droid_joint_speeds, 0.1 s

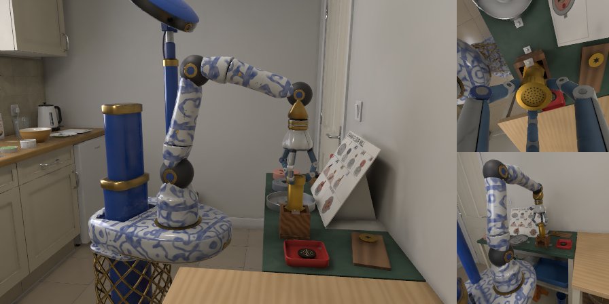R joints -10 6 4 103 -1 72 43, 438 86 179, -1 0 -100, 86 -50 0, 51, tips 0 -31 146, 29 17 146, -30 17 146. Torso joints 458. Base. Camera 716 -934 468, -44 88 -20, 89 45 0

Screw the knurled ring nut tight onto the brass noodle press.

[-0.09, 0.03, -0.12, -0.04, 0.04, 0.02, 2.01, 0.75, 0.000, 0.000, 0.000, 0.000, 0.000, 0.000, 0.000, 0.000, 0.000, 0.000, 0.000, 0.000, 0.00]
